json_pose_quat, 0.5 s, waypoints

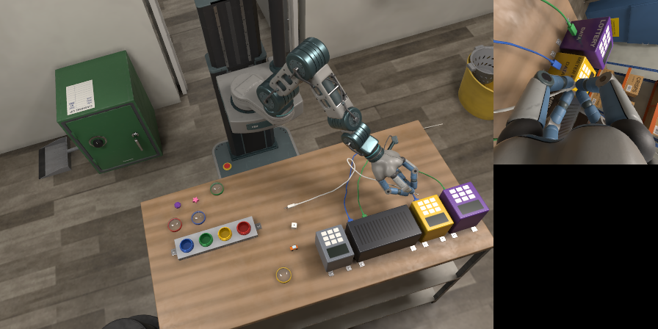R 630 389 917, 60 52 -60, 79 -25 56, 12, tips 0 -18 156, 13 0 154, 0 13 154, -18 0 157. Base. Camera 1169 -155 2186, -53 4 -84, 26 96 -12
{"arm": {"position": [0.630, 0.389, 0.917], "rotation": [0.014, 0.655, 0.611, 0.444], "gripper": 0.012, "thumb": [0.000, -0.018, 0.156], "index": [0.013, 0.000, 0.154], "middle": [0.000, 0.013, 0.154], "ring": [-0.018, 0.000, 0.157]}, "base": [0.000, 0.000, 0.000]}

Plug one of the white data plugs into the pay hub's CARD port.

{"arm": {"position": [0.577, 0.360, 0.895], "rotation": [0.102, 0.761, 0.471, 0.435], "gripper": 0.000, "thumb": [0.001, -0.012, 0.154], "index": [0.010, 0.000, 0.152], "middle": [0.000, 0.010, 0.152], "ring": [-0.010, -0.003, 0.153]}}
